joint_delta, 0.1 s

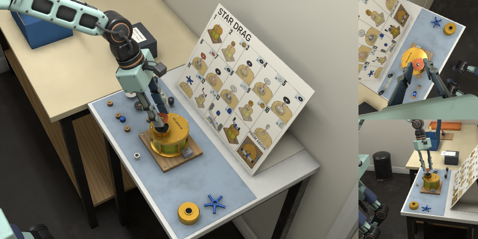R joints -50 33 -52 107 12 39 49, 549 1 937, 22 -28 -93, -79 -62 0, 35. Torso joints 310. Base. Camera 116 -679 1857, 38 52 -76, 81 -58 1

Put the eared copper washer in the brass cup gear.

R507508509505507486497496 B500500500
